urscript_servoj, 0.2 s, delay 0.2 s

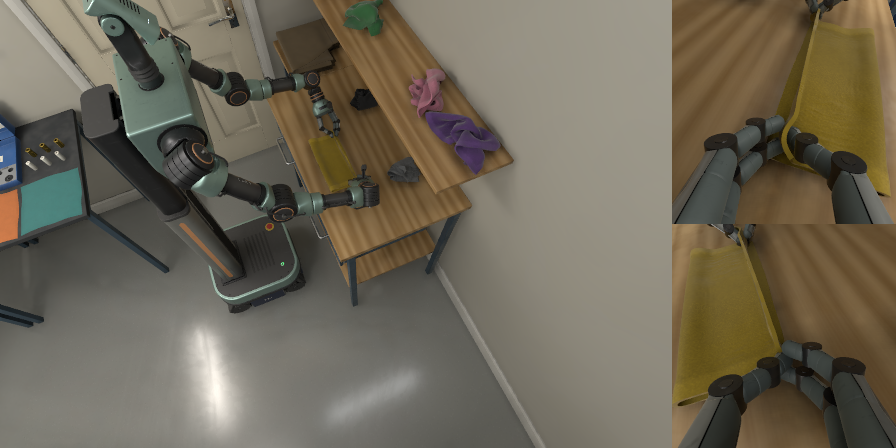R joints 29 7 47 54 -78 1, 576 -137 827, 10 72 -69, 96 -25 -12, 0, tips 0 -1 144, 12 6 146, -12 0 145. L joints 27 6 51 53 -78 3, 569 123 828, 10 -72 -68, -96 -24 12, 0, tips 0 8 146, 12 -8 148, -12 -5 146. Torso joints 807. Base. Camera 263 -921 2148, 11 43 -90, 93 -36 -6
servoj([0.5049, 0.1222, 0.8256, 0.9461, -1.3674, 0.0231]) # right
rq_move(255) # right
set_thumb([0.000, -0.001, 0.144]) # right
set_index([0.012, 0.006, 0.146]) # right
set_middle([-0.012, 0.000, 0.145]) # right
servoj([0.4712, 0.1009, 0.8815, 0.9308, -1.3695, 0.0478]) # left
rq_move(255) # left
set_thumb([0.000, 0.008, 0.146]) # left
set_index([0.012, -0.008, 0.148]) # left
set_middle([-0.012, -0.005, 0.146]) # left
set_torso([0.807])
set_base([0.000, 0.000, 0.0000])

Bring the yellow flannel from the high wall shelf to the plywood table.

servoj([0.4871, 0.1253, 0.8482, 0.9492, -1.3715, 0.0281]) # right
set_thumb([0.000, 0.019, 0.132]) # right
set_index([0.012, -0.009, 0.138]) # right
set_middle([-0.012, -0.012, 0.138]) # right
servoj([0.4542, 0.1020, 0.9028, 0.9322, -1.3730, 0.0525]) # left
set_thumb([0.000, -0.017, 0.132]) # left
set_index([0.012, 0.013, 0.138]) # left
set_middle([-0.012, 0.012, 0.138]) # left
set_base([0.000, 0.000, -0.0002])
